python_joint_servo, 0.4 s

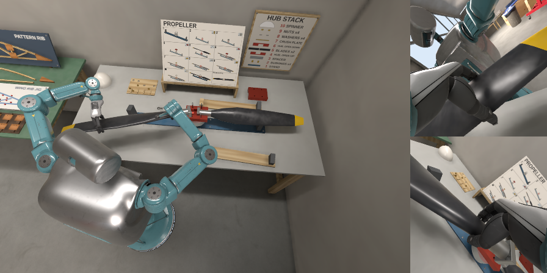R joints 85 31 -58 100 62 -85 30, 560 -92 247, 0 0 -100, 86 50 0, 42, tips 15 21 124, 20 79 125, 4 76 125. L joints 116 54 -110 94 -28 103 73, 361 251 245, -27 -16 -95, 81 49 -31, 96, tips 15 11 123, 22 -102 125, 4 -98 126. Torso joints 275. Base. Camera -14 -448 1199, 46 11 -88, 31 -95 4
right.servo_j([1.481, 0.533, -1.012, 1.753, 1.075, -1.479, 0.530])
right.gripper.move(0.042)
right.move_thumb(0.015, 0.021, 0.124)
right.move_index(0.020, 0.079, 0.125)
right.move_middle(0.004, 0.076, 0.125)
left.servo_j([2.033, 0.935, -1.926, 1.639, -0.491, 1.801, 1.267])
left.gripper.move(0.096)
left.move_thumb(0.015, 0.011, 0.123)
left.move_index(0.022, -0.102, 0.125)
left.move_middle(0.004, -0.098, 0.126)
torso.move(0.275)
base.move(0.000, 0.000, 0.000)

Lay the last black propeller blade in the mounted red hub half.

right.servo_j([1.486, 0.531, -1.011, 1.748, 1.082, -1.488, 0.528])
right.gripper.move(0.027)
right.move_thumb(0.017, 0.055, 0.112)
right.move_index(0.020, 0.055, 0.120)
right.move_middle(0.005, 0.061, 0.121)
left.servo_j([2.039, 0.939, -1.926, 1.645, -0.492, 1.793, 1.279])
left.gripper.move(0.081)
left.move_thumb(0.020, -0.032, 0.125)
left.move_index(0.020, -0.077, 0.129)
left.move_middle(0.004, -0.084, 0.126)
base.move(0.067, 0.074, -0.131)
